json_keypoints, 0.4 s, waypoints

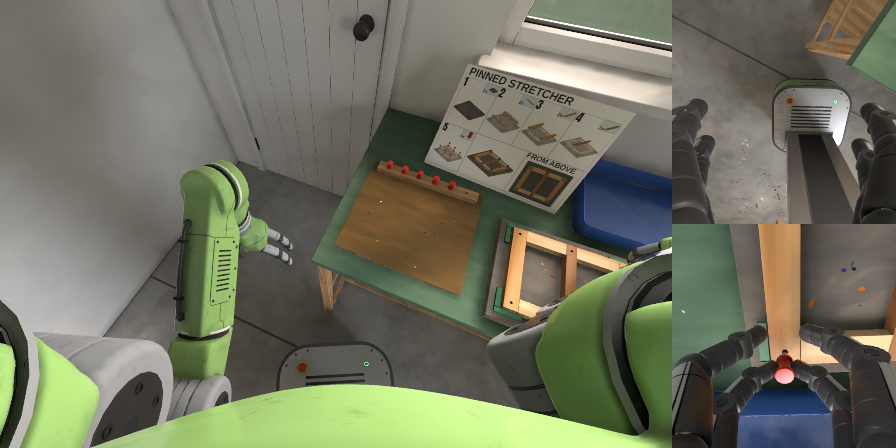R 290 -764 80, 0 0 -100, 46 89 0, 27, tips 19 -22 146, 18 21 147, -18 12 147, -18 -12 147. L 352 163 146, 0 0 -100, 0 -100 0, 126, tips 18 74 147, 18 -74 147, -18 -74 147, -18 74 147. Base. Camera 97 -6 745, 48 -2 -88, -5 -100 0
{"right": {"points": [289.7, -764.1, 199.9, 278.9, -785.0, 79.9, 300.2, -743.4, 79.8], "thumb": [18.5, -21.6, 146.4], "index": [18.4, 21.1, 146.6], "middle": [-18.4, 12.4, 147.1], "ring": [-18.4, -12.0, 147.1]}, "left": {"points": [352.3, 162.9, 266.3, 352.1, 90.0, 146.2, 352.1, 236.1, 146.3], "thumb": [18.4, 74.0, 146.6], "index": [18.4, -74.1, 146.5], "middle": [-18.4, -74.1, 146.5], "ring": [-18.4, 74.1, 146.5]}, "base": [0.0, 0.0, 0.000]}

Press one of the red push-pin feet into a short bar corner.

{"right": {"points": [290.6, -764.4, 190.3, 279.9, -785.3, 70.3, 301.2, -743.7, 70.2], "index": [18.4, 21.7, 146.5], "middle": [-18.4, 0.9, 142.8], "ring": [-18.4, -0.6, 142.8]}, "left": {"points": [352.2, 163.3, 266.2, 352.1, 90.2, 146.2, 352.1, 236.3, 146.2]}, "base": [0.0, 0.1, 0.000]}
